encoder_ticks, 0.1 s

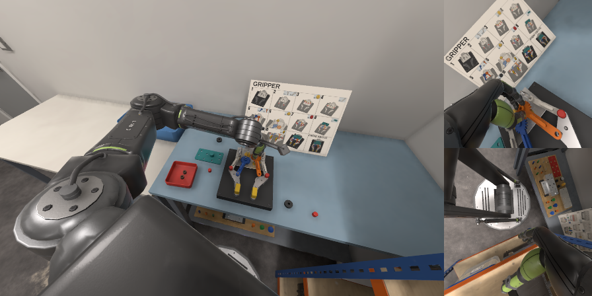R joints -63 8 -1 140 0 -80 -43, 1 -252 756, -43 -49 -76, 48 59 -65, 96, tips 15 -12 123, 21 106 124, 4 106 125, -13 107 122, -28 104 102. L joints 76 43 -88 118 41 -79 79, 477 129 952, 0 0 -100, -100 0 -1, 7, tips 15 -33 124, 24 -56 126, 6 -55 125, -10 -43 56, -22 -42 51. Torso joints 458. Base. Head 33 49. Camera 85 43 1424, 55 36 -76, 55 -84 0
1327,2135,2032,3646,2053,1134,1561,96,15,-12,123,21,106,124,4,106,125,-13,107,122,-28,104,102,2918,2541,1046,3396,2519,1146,2948,7,15,-33,124,24,-56,126,6,-55,125,-10,-43,56,-22,-42,51,458,0,0,2048,2425,2607

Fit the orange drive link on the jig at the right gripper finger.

1327,2135,2032,3646,2053,1134,1561,96,15,-12,123,21,106,124,4,106,125,-13,107,122,-28,104,102,2918,2541,1046,3396,2519,1146,2948,0,16,-43,122,23,-50,123,6,-53,124,-11,-43,55,-22,-42,51,458,0,0,2048,2424,2606
